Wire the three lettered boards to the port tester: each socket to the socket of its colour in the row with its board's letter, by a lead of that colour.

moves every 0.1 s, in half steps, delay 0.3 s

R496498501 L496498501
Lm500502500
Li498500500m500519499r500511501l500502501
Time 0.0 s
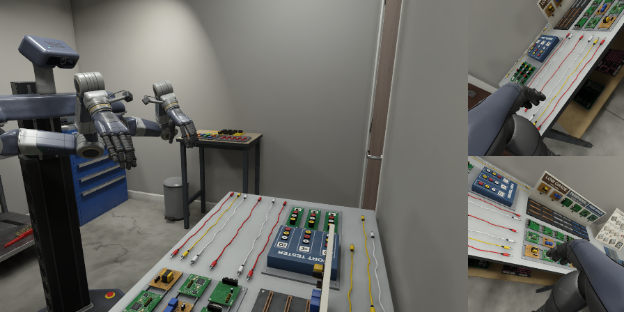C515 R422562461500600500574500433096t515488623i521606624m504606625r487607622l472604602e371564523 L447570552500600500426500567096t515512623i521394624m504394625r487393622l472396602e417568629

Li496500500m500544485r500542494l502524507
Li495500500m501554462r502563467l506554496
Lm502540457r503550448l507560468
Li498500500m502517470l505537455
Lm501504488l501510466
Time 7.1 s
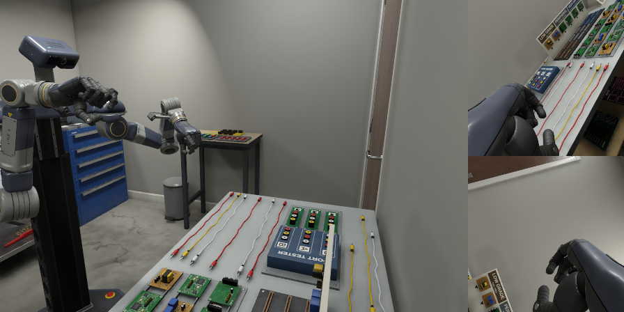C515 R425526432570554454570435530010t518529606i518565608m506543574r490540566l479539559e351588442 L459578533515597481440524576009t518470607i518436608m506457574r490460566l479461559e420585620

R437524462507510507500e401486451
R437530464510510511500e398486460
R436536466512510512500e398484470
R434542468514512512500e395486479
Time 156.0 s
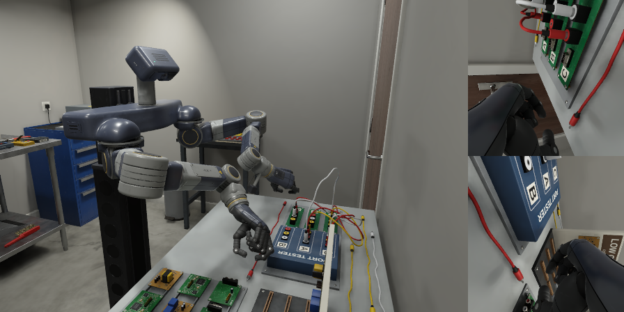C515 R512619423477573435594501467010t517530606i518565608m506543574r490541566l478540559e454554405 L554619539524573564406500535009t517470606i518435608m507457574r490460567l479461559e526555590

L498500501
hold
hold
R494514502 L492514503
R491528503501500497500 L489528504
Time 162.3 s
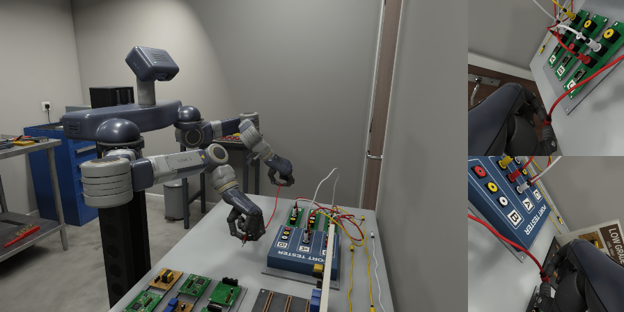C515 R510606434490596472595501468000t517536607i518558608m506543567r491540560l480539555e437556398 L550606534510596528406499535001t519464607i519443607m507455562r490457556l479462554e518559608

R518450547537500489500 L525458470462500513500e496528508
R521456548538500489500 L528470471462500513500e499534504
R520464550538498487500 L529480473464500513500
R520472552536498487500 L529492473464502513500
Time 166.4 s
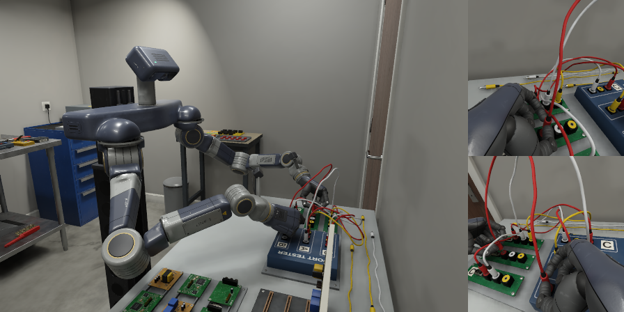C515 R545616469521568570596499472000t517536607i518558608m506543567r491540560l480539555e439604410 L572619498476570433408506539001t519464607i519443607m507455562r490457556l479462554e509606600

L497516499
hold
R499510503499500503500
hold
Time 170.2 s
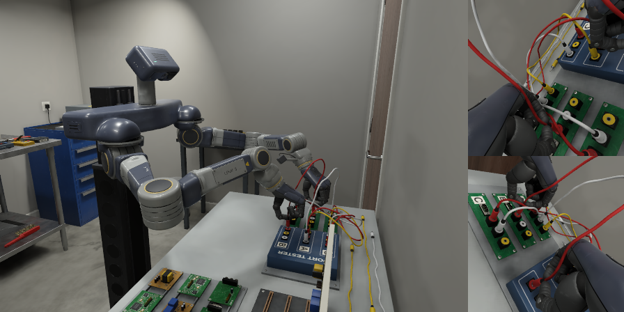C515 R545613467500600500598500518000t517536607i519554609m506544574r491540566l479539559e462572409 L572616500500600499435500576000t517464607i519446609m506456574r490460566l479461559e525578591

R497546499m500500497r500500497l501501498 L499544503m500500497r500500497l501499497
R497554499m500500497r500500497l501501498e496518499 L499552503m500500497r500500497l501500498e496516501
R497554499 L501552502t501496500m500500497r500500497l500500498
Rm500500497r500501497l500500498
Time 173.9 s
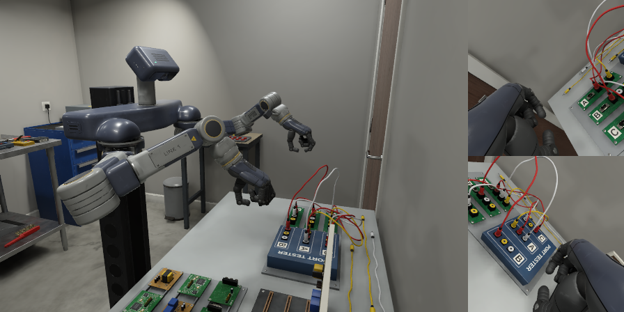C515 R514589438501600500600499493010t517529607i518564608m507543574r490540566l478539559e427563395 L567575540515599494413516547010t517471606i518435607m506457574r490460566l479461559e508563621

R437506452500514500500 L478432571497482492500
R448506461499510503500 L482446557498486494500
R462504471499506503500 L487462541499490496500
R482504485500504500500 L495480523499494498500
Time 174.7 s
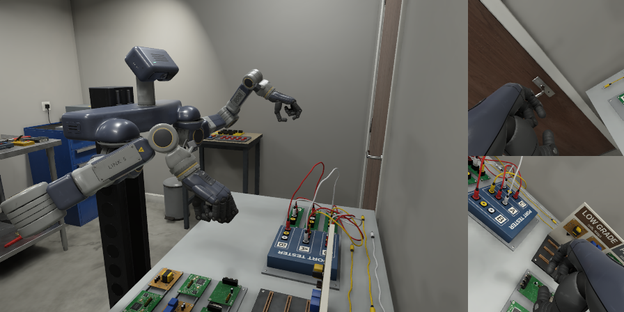C515 R491591420501600500597499476010t517529607i518564608m507543574r490541566l479539560e399572398 L560551566526596493407527524010t517471606i518435607m506457574r490460566l479461559e493554633

Le514514493
Le529530486
Le530530483
hold
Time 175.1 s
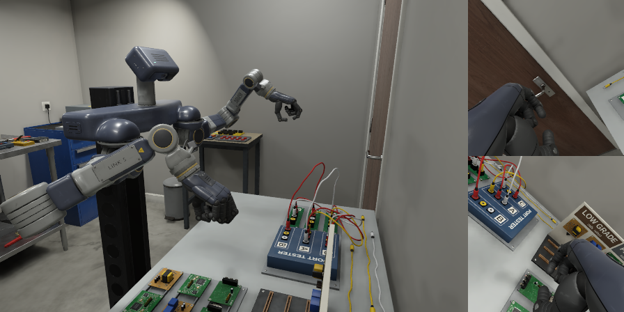C515 R491591420500600500597500476010t517529607i518564608m507543574r490541566l479539560e399572398 L560551566526596493407526524010t517471606i518435607m506457574r490460566l479461559e493554633

hold
hold
B500500499
B500496491
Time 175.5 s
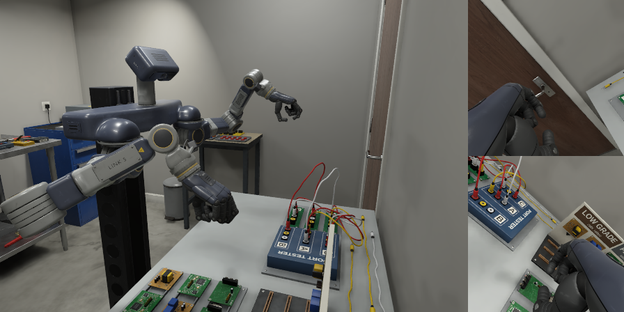C515 R491591420500600500597500476010t517529607i518564608m507543574r490541566l479539560e399572398 L561551566526596493407526524010t517471606i518435607m506457574r490460566l479461559e498560630

B499489476
B497481459
B496474446
B496470437
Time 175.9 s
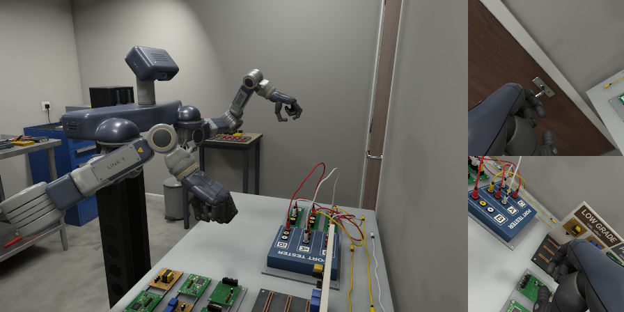C515 R489591418500600500597500474010t517529607i518564608m507543574r490541566l479539560e394572397 L561551564525596493407526526010t517471606i518435607m506457574r490460566l479461559e500559626

B496470434
B496471437
B496475445
B497480456
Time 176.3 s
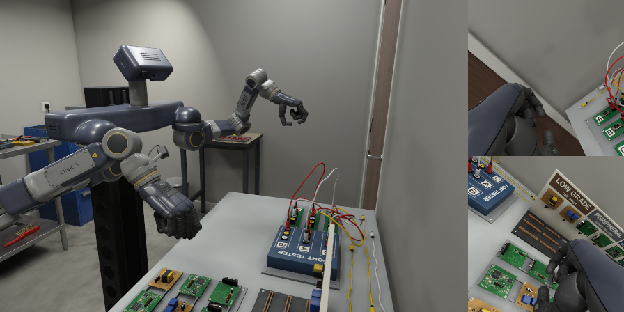C515 R467591400500600500592500460010t517529607i518564608m507543574r490541566l479539560e373572394 L560551533524596489412526539010t517471606i518435607m506457574r490460566l479461559e508559606

B498487471
B500495488
hold
hold
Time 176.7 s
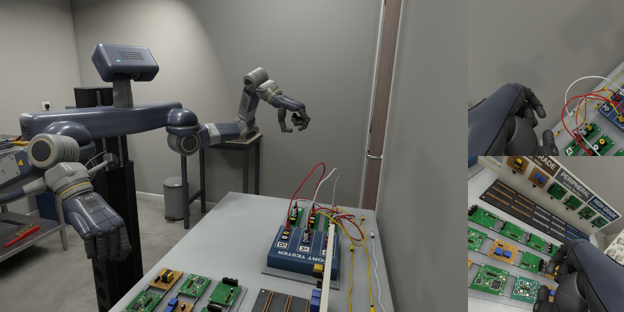C515 R439591383501600500584500445010t517529607i518564608m507543574r490541566l479539560e345572393 L553551499522596486420526553010t517471606i518435607m506457574r490460566l479461559e515559580

hold
L494496499500500500500
L493496498
hold
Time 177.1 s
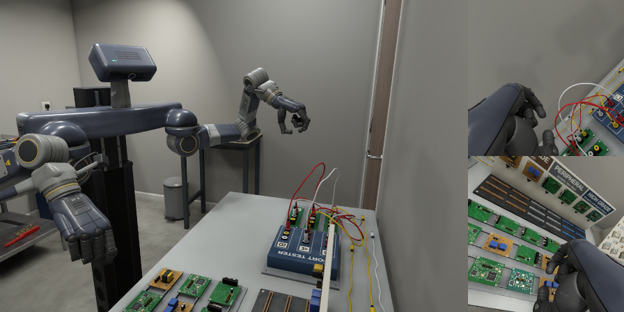C515 R437591382500600500583500444010t517529607i518564608m507543574r490541566l479539560e342572394 L553551495522596485421526555010t517471606i518435607m506457574r490460566l479461559e516560577

hold
hold
hold
L504498505499498498500
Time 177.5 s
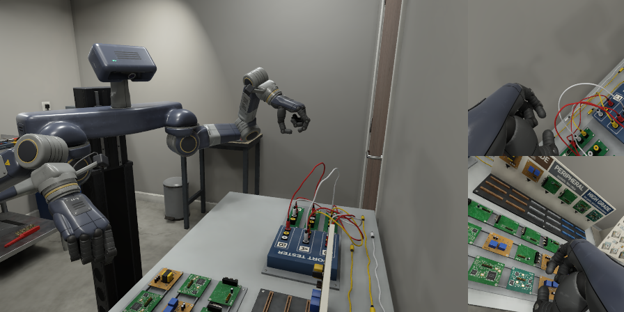C515 R436591382500600500583500444010t517529607i518564608m507543574r490541566l479539560e342572394 L552551495522596485421526555010t517471606i518435607m506457574r490460566l479461559e516559577

L512500511499494498500
L524502516499490498500
L538502523499486496500
L558504530496480493500
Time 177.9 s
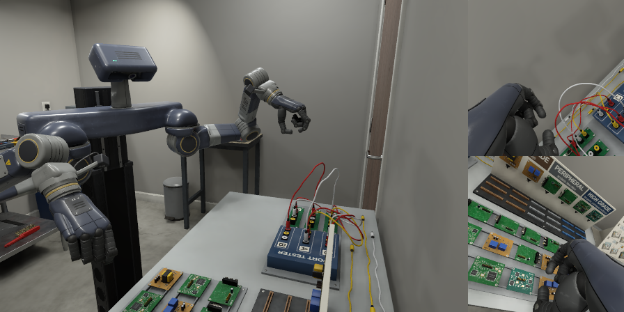C515 R436591382500600500583500444010t517529607i518564608m507543574r490541566l479539560e342572394 L553551495522596485421527554010t517471606i518435607m506457574r490460566l479461559e516559577

L579508533495478491500e497512505
L590512530496480493500e498512504
L596516525496484493500
L599518516496488493500
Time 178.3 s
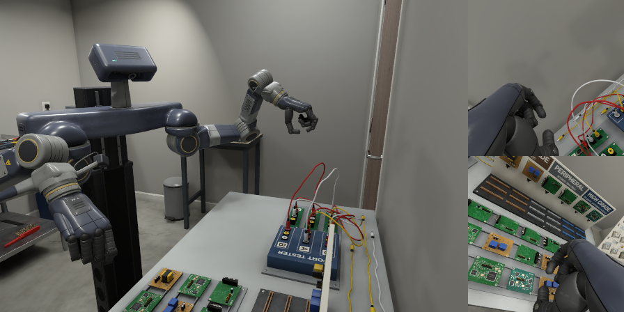C515 R436591382500600500583500444010t517529607i518564608m507543574r490541566l479539560e342572394 L562551500526595486416530545010t517471606i518435607m506457574r490460566l479461559e515561578

L601520509498492491500
L599524504498496491500e518512472
L599528501498498494500e517514470
L595538499e521516462
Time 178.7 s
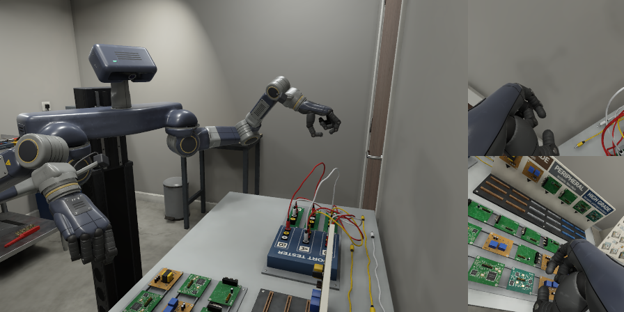C515 R436591382500600500583500444010t517529607i518564608m507543574r490541566l479539560e342572394 L583555505533594487413535534010t517471606i518435607m506457574r490460566l479461559e516564577

L588550497e521518459
L576566497500500500500e518520465
L560580497501500504500
L540590498504500507500
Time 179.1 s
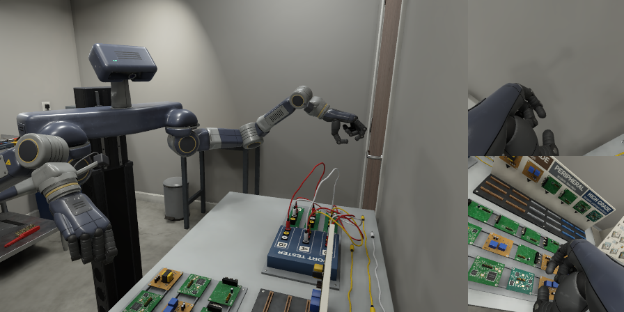C515 R436591382500600500583500444010t517529607i518564608m507543574r490541566l479539560e342572394 L605561506536592487413538531010t517471606i518435607m506457574r490460566l479461559e520567570

L522598498505500512500
L507602499503500513500
L500604500506500513500e498534488
L498604501507500515500e497526490
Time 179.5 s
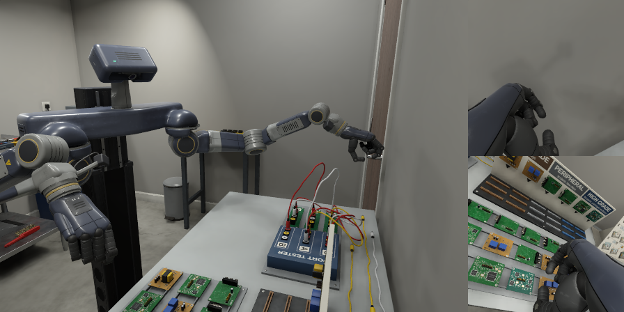C515 R437591382500600500583500444010t517529607i518564608m507543574r490541566l479539560e342572394 L619579505532594489412534532010t517471606i518435607m506457574r490460566l479461559e523573563

L497602500506500516500
L496600501504500517500
L496594501507500521500
L494570502508500519500
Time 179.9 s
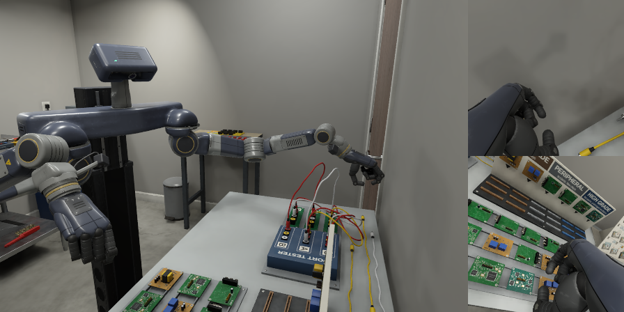C515 R436591382500600500583500444010t517529607i518564608m507543574r490541566l479539560e342572394 L620602505522597493408523533010t517471606i518435607m506457574r490460566l479461559e523580560

L494540499507500518500
L496516501505500512500
L496504501504500507500
hold
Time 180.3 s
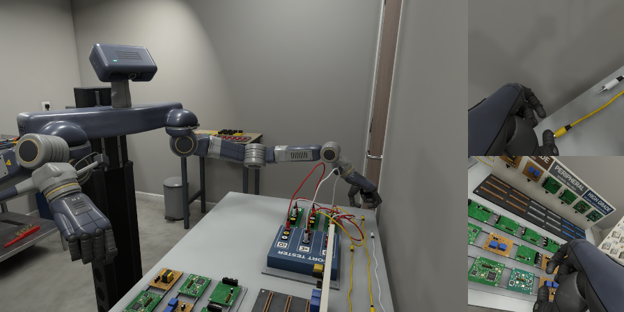C515 R437591382500600500583500444010t517529607i518564608m507543574r490541566l479539560e342572394 L619622506507600497406508534010t517471606i518435607m506457574r490460566l479461559e523585554

hold
L498514501499500496500
L500528500496500493500
L500530500496500493500
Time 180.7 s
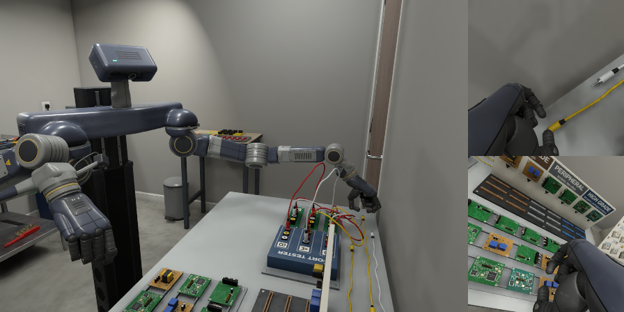C515 R436591382500600500583500444010t517529607i518564608m507543574r490541566l479539560e342572394 L618625506500600500406500534010t517471606i518435607m506457574r490460566l479461559e525583551

L498522501
L497516503
L497510500
L498504501
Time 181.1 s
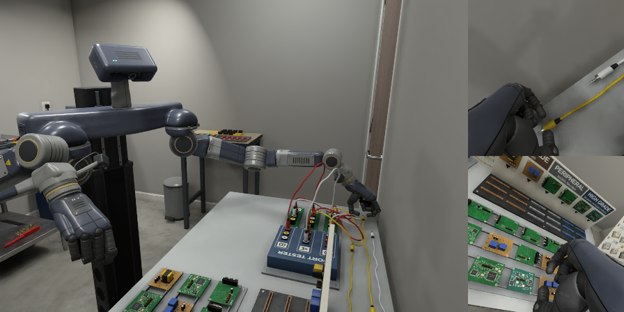C515 R437591382500600500583500444010t517529607i518564608m507543574r490541566l479539560e342572394 L619629506504600498406505534010t517471606i518435607m506457574r490460566l479461559e523587552

hold
hold
Lt500496500i500504500
Lt500495500
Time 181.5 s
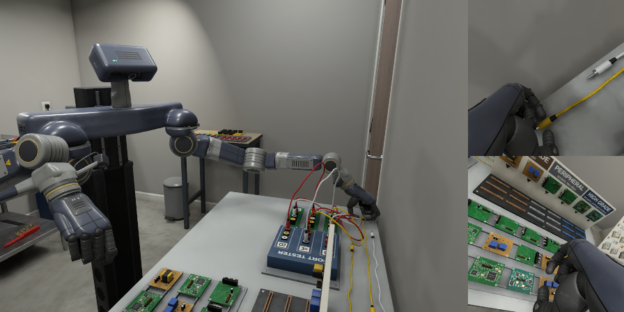C515 R436591382500600500583500444010t517529607i518564608m507543574r490541566l479539560e342572394 L619632506505600498406505534010t517471606i518435607m506457574r490460566l479461559e523589552

Li500505500
Li500505500
Lt500499500i500505500
Lt500498500i500505500
Lt501497498i501504498
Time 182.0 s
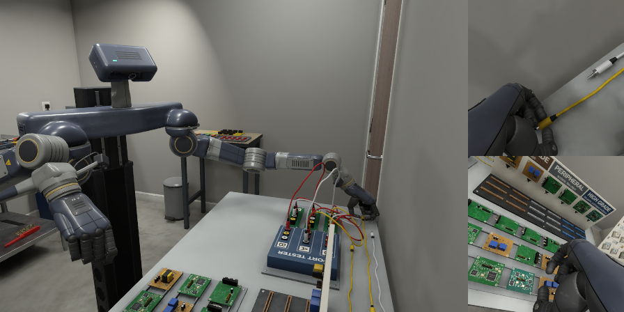C515 R436591382500600500583500444010t517529607i518564608m507543574r490541566l479539560e342572394 L619632506505600498406505534004t517467606i518439608m506457574r490460566l479461559e523589552

L497500500t502486492i503513491m500500497r500500498l500500498
Lt503477484i505521483r500500497
Lt504475483i506523482m500500497l501500497
Lt504475483i506524481m500500497r500500497
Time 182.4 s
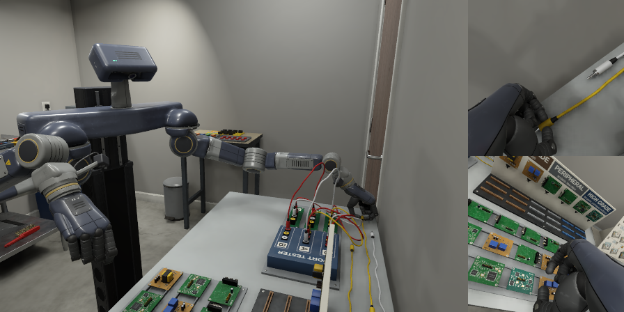C515 R436591382500600500583500444010t517529607i518564608m507543574r490541566l479539560e342572394 L619632506505600498406505534001t517466606i518443608m506457574r490460566l479461559e523589552

Lm500500497r500500497l501500497
Li506525481m500500497r500500497
Lm500500497r500500497l500500498
Li506525480m500500497r499500497l500500498
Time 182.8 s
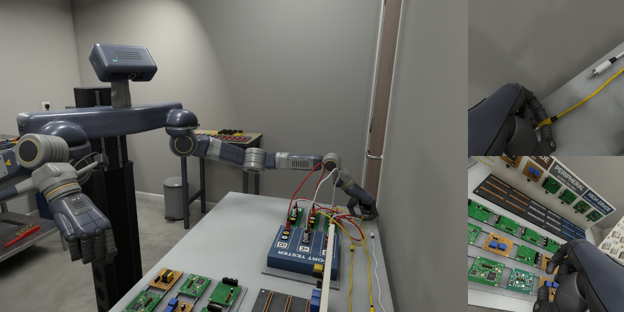C515 R437591382500600500583500444010t517529607i518564608m507543574r490541566l479539560e342572394 L619632506505600498406505534000t518463605i519444607m507456570r491460563l479461556e523589552

hold
L498496501m500500497r500499498l500499498
L498490501e504488502
L498482501
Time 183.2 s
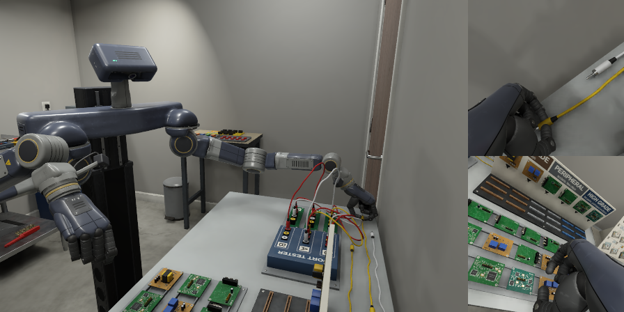C515 R436591382500600500583500444010t517529607i518564608m507543574r490541566l479539560e342572394 L618632506505600498406505534000t518463605i519444608m507456566r491461559l479461554e523589552

L497474500m500499499r499499499l500499499
L496466498
L496452498499500498500
L492440496497502497500r500498499l500499500
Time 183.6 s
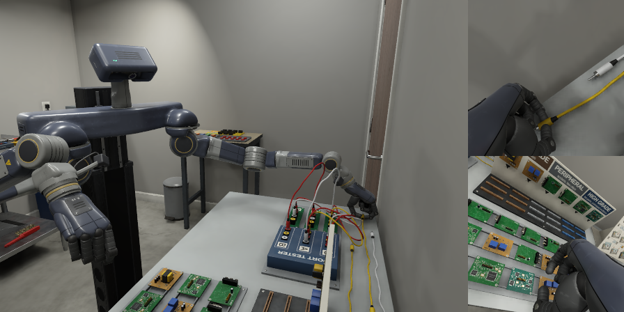C515 R437591382500600500583500444010t517529607i518564608m507543574r490541566l479539560e342572394 L619630506505600498406505534000t518463605i519444608m507456563r491460557l479460552e523587553

L488420492496504493500
L487404487497504490500
L483396483495506488500e503466516
L479392481494508487500e501462520
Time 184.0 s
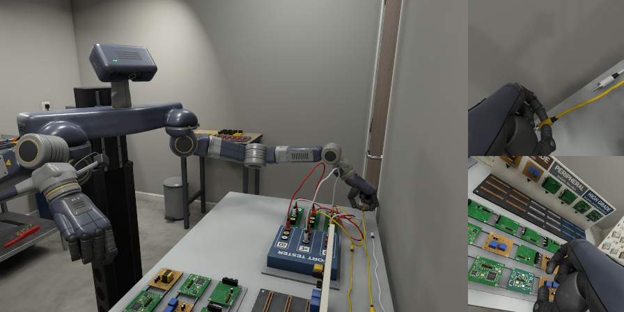C515 R437591382500600500583500444010t517529607i518564608m507543574r490541566l479539560e342572394 L618621505506600497406506535000t518463605i519444608m507455563r490459557l478459551e524584554

L475392479493508485500
L474394475490508482500
L474398469490510482500
L474398462490512482500e503474500
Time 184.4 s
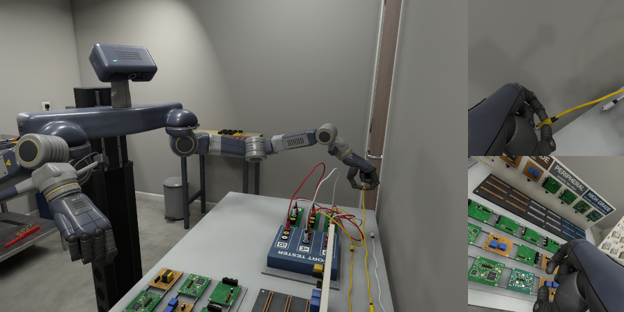C515 R437591382500600500583500444010t517529607i518564608m507543574r490541566l479539560e342572394 L615599501515599493409516538000t518463605i519444608m507455563r490457556l478458551e524577559

L472404453489514483500e505470496
L471408446489516483500
L472412438489518483500
L472420432489518486500
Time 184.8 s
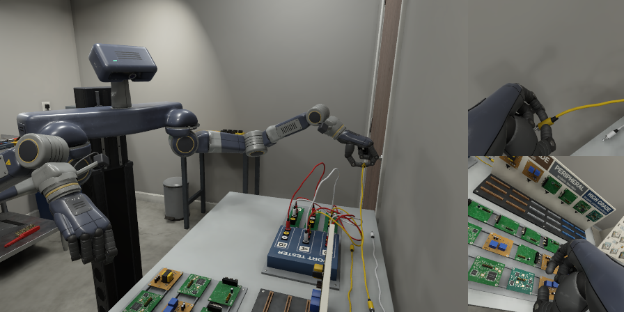C515 R436591382500600500583500444010t517529607i518564608m507543574r490541566l479539560e342572394 L610576494527595485415531543000t518463605i519444608m507455563r490457556l478458551e524572561

L471424428489520486500
L472430422489520486500e512480461
L471434418489522486500e510476458
L472438416487522487500e510480450
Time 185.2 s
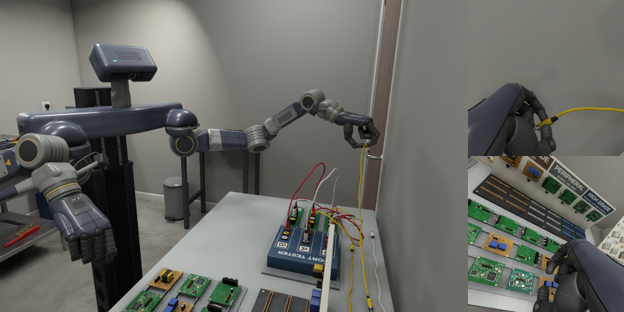C515 R436591382500600500583500444010t517529607i518564608m507543574r490541566l479539560e342572394 L605557480535590474426544550000t518463605i519444608m507455563r490457556l478458551e525567557

L474440415488522489500e508480444
L473442414488522489500e507478440
L471438415488524489500e503476438
L472438419488524489500
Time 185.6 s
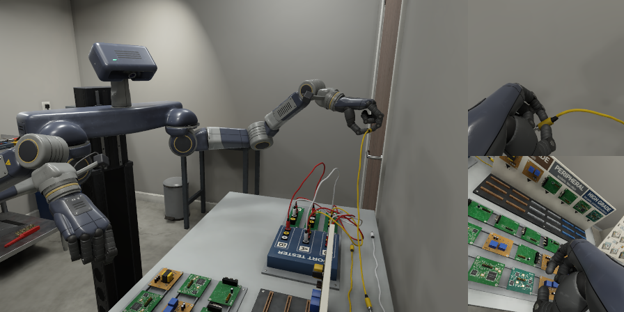C515 R436591382500600500583500444010t517529607i518564608m507543574r490541566l479539560e342572394 L599542461539583460439556557000t518463605i519444608m507455563r490457556l478458551e528562548

L473436426488522489500
L472438438490520490500
L472444460492516494500
L475450482495512497500t504476483i506525478
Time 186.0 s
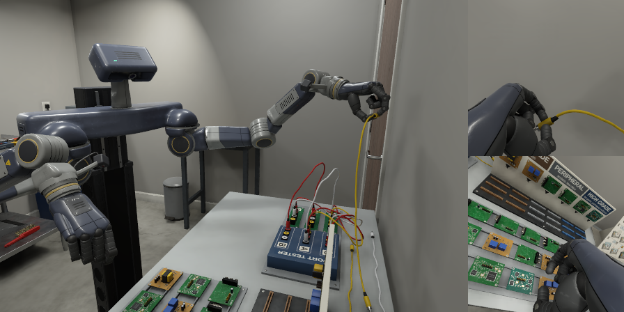C515 R436591382500600500583500444010t517529607i518564608m507543574r490541566l479539560e342572394 L593529442536576447455564562000t518463605i519444608m507455563r490457556l478458551e528557534

L477462498497508497500
L480472504499504498500
L484482506498502501500
L487486506498502501500
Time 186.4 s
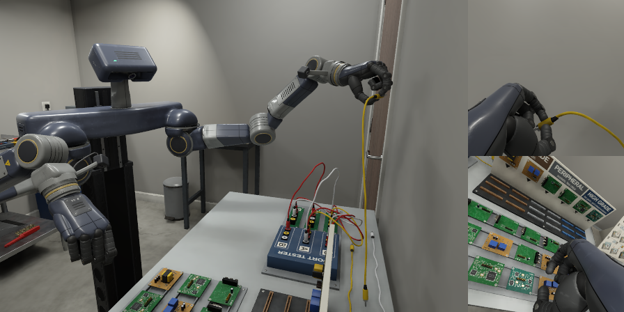C515 R436591381500600500583500444010t517529607i518564608m507543574r490541566l479539560e342572394 L588517431533572438466570563000t518463605i519444608m507455563r490457556l478458551e527551524

L491492505
hold
hold
hold
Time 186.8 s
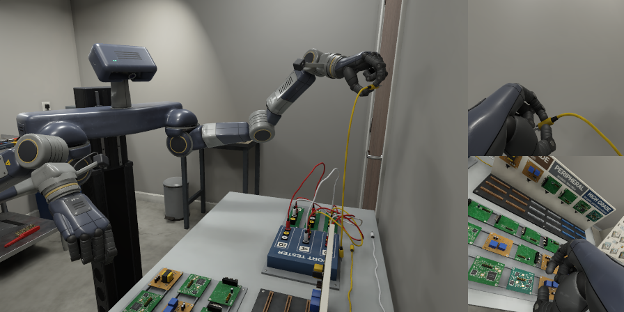C515 R436591382500600500583500444010t517529607i518564608m507543574r490541566l479539560e342572394 L584512432531571437468570563000t518463605i519444608m507455563r490457556l478458551e526549524

hold
hold
hold
hold
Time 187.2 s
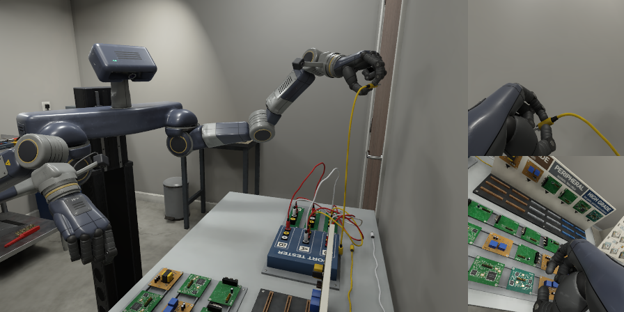C515 R436591382500600500583500444010t517529607i518564608m507543574r490541566l479539560e342572394 L584512432531571437468571563000t518463605i519444608m507455563r490457556l478458551e526549524

hold
hold
hold
hold
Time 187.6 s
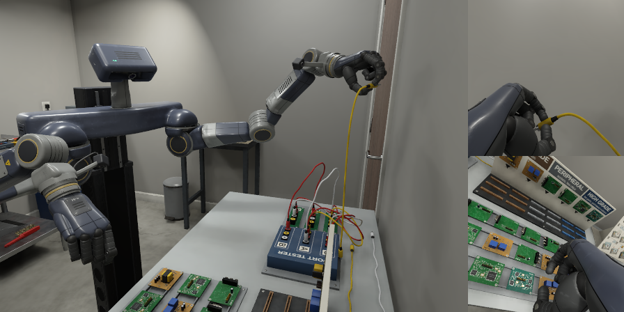C515 R436591382500600500583500444010t517529607i518564608m507543574r490541566l479539560e342572394 L584512432531571437468571563000t518463605i519444608m507455563r490457556l478458551e526549524

hold
hold
hold
hold
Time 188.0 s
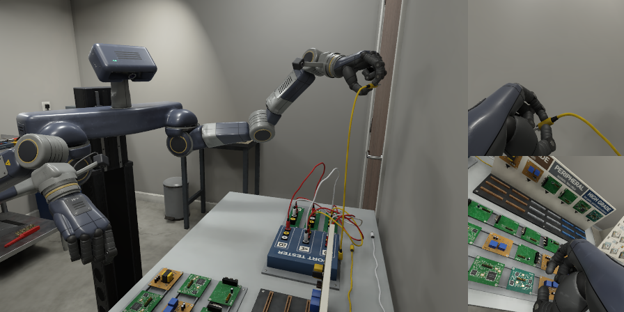C515 R436591382500600500583500444010t517529607i518564608m507543574r490541566l479539560e342572394 L584512432531571437468571563000t518463605i519444608m507455563r490457556l478458551e526549524

hold
hold
hold
Lt504476484
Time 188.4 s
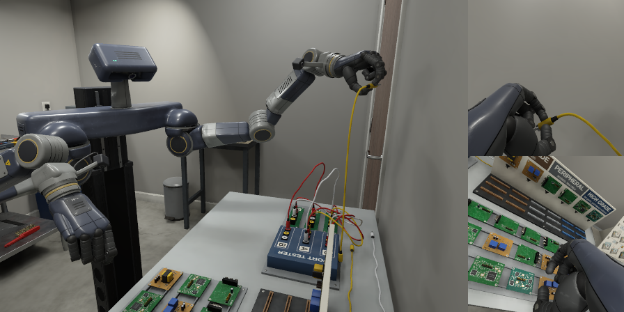C515 R436591382500600500583500444010t517529607i518564608m507543574r490541566l479539560e342572394 L584512432531571437468571563000t518463605i519444608m507455563r490457556l478458551e526549524

hold
hold
hold
hold
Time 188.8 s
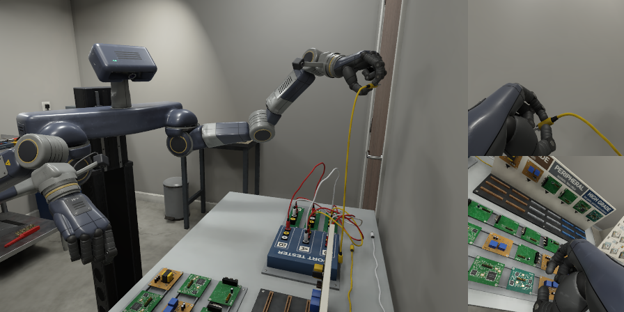C515 R436591382500600500583500444010t517529607i518564608m507543574r490541566l479539560e342572394 L584512432531571437468571563000t518463605i519444608m507455563r490457556l478458551e526549524

hold
hold
Le500508482
Le500514472
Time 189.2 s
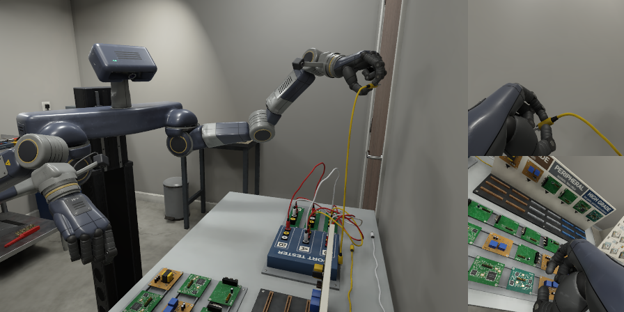C515 R436591382500600500583500444010t517529607i518564608m507543574r490541566l479539560e342572394 L584512432531571437468571563000t518463605i519444608m507455563r490457556l478458551e526549524

L498500501e497518468
Le497512468
L498496501
L498492501
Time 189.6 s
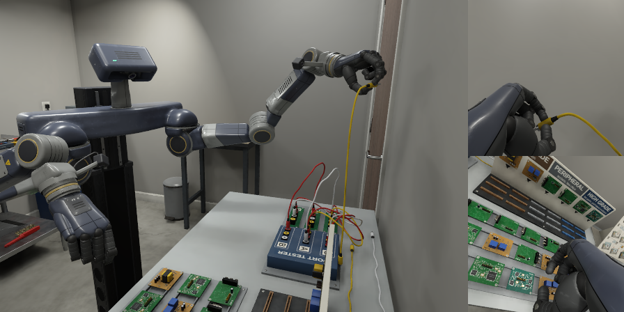C515 R436591382500600500583500444010t517529607i518564608m507543574r490541566l479539560e342572394 L584512432531571437468571563000t518463605i519444608m507455563r490457556l478458551e526550522

L498482501
L498476501
L494468499502502499500
L490462498
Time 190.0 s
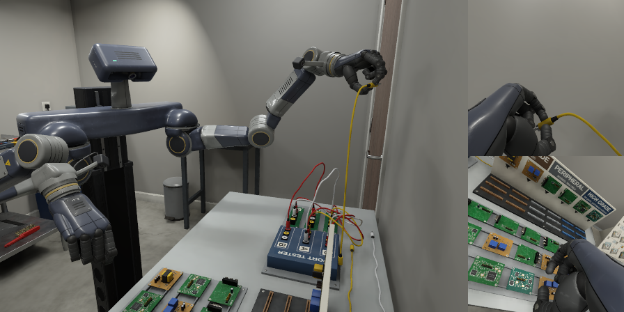C515 R436591382500600500583500444010t517529607i518564608m507543574r490541566l479539560e342572394 L584511431531571437468571563000t518463605i519444608m507455563r490457556l478458551e526552518

L479458494499502498500
L466460494
L448472497500502500500e496504485
L432486499500502500500e505524493
